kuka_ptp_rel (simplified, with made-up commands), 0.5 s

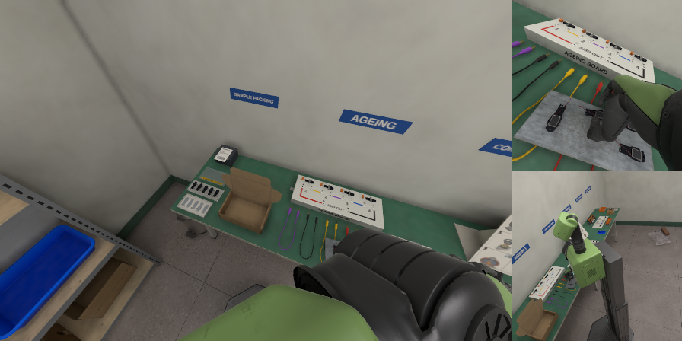R joints -47 47 67 7 92, 128 -531 28, 11 26 -96, 72 -68 -11, 16, tips 17 25 106, 17 69 108, 6 44 74, -10 40 66. Torso joints 907. Base. Camera 119 -34 857, 57 -28 -77, -44 -90 0

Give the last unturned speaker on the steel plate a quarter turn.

PTP_REL {A1 -1.98, A2 -0.34, A3 13.17, A4 -25.02, A5 14.86}
GRIP(16.3)
